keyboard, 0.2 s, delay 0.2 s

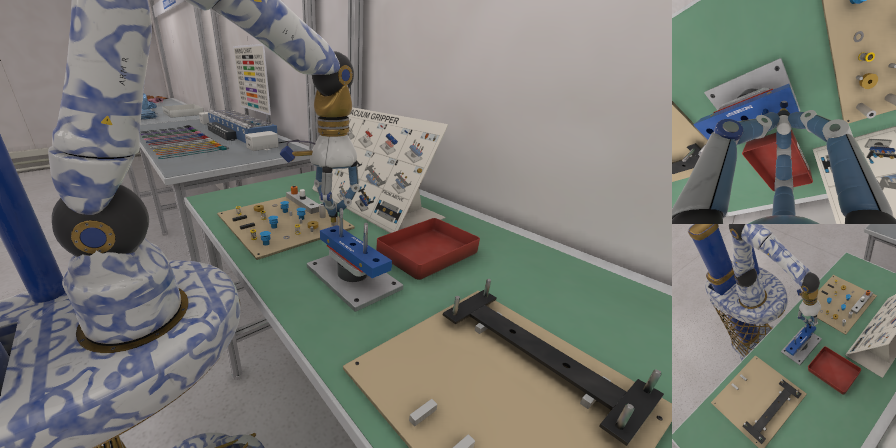R -7 281 657, 0 100 -1, 31 1 95, 10, tips 0 -14 146, 12 7 146, -9 5 145. Base. Camera 1269, -1 44 90, 100 1 0

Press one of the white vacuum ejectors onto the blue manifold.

> f5 x10
